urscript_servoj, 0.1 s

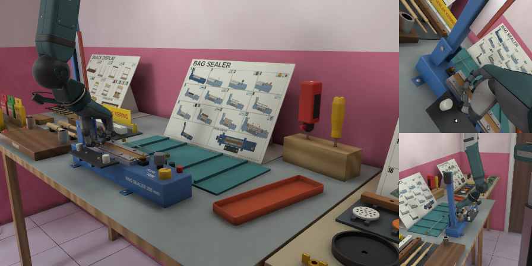R joints 40 83 113 -54 -6, 376 -252 868, -1 -7 -100, 81 -58 3, 3, tips 15 34 105, 22 59 108, 7 44 70. Torso joints 936. Base. Camera -498 -459 1138, 96 -5 -26, -6 -100 -1
servoj([0.7021, 1.4439, 1.9638, -0.9484, -0.0988])
rq_move(247)
set_thumb([0.015, 0.034, 0.105])
set_index([0.022, 0.059, 0.108])
set_middle([0.007, 0.044, 0.070])
set_torso([0.936])
set_base([0.000, 0.000, 0.0000])

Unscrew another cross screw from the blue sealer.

rq_move(254)
set_thumb([0.019, 0.036, 0.105])
set_index([0.019, 0.056, 0.107])
set_middle([0.007, 0.044, 0.069])
set_base([0.000, 0.000, 0.0001])
